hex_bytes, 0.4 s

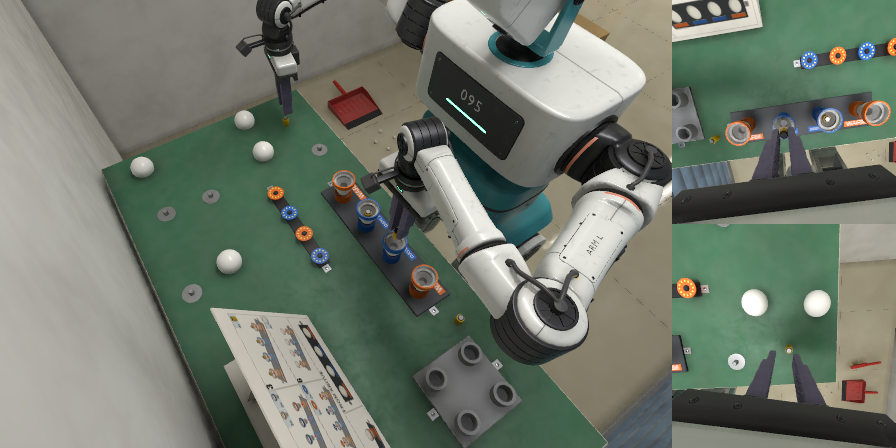R -127 764 859, 0 100 -1, -36 1 93, 31. L 138 719 443, 0 100 0, -54 0 84, 15. Base. Camera 848, 1 85 53, 100 -1 0

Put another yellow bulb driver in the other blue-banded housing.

7FD85F8A9800800800C23800800800800800800FF5800800800
